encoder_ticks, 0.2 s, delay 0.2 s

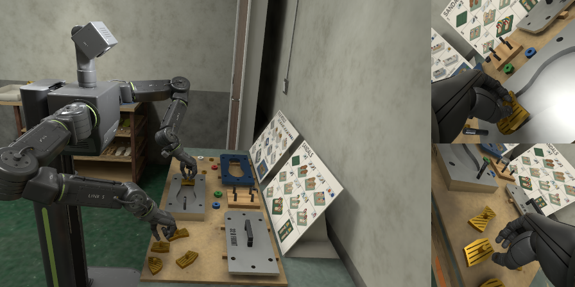R joints 95 98 -125 127 66 -30 6, 370 -336 72, 0 0 -100, 86 50 0, 15, tips 12 26 105, 20 53 105, 5 53 105, -8 34 55, -18 33 50. L joints 97 25 -124 127 38 -74 117, 426 52 83, 0 0 -100, -100 2 0, 4, tips 12 -31 104, 20 -48 105, 4 -48 105, -9 -36 47, -18 -35 43. Torso joints 748. Base. Camera 482 -1164 714, 4 93 -36, 100 -2 6
3130,3163,631,3496,2802,1703,2119,15,12,26,105,20,53,105,5,53,105,-8,34,55,-18,33,50,3151,2334,632,3489,2476,1203,3378,4,12,-31,104,20,-48,105,4,-48,105,-9,-36,47,-18,-35,43,748,0,0,2048

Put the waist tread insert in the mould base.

3130,3163,631,3497,2801,1703,2120,15,12,25,105,20,53,105,5,53,105,-9,34,55,-17,33,50,3143,2342,610,3502,2402,1224,3366,0,12,-41,101,19,-43,103,4,-42,102,-9,-35,47,-18,-35,43,748,0,0,2048
